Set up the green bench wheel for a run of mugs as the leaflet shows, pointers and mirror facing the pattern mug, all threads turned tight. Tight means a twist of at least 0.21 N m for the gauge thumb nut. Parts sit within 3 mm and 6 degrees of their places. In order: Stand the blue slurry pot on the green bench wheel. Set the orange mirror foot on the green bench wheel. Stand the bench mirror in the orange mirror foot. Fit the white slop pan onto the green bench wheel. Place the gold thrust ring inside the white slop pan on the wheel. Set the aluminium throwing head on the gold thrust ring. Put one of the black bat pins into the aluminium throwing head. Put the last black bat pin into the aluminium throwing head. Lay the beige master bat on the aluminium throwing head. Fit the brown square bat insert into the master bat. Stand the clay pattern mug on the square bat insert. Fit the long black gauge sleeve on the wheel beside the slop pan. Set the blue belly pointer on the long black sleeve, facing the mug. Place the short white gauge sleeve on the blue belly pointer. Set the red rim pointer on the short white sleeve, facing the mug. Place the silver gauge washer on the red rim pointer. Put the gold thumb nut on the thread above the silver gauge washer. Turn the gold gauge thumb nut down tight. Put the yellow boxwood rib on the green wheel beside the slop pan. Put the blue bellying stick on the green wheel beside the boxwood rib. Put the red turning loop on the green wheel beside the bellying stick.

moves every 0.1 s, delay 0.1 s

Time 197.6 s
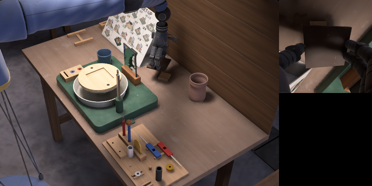C541 R523804668497600491457491410085t500445677i515552678m485552678e488672583

R475449499500507501500
R475449499500507501500
R475449499500507501500e503465490
R476449498500507501500e500460493
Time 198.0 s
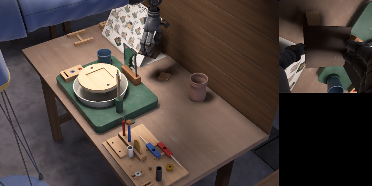C541 R513783667497600493448492415085t500444677i515552678m485552678e493657575

R474449497500507501500e500462490
R471453495501507500500e499461490
R463465489500507500500e500469487
R455478483500507501500e504484482
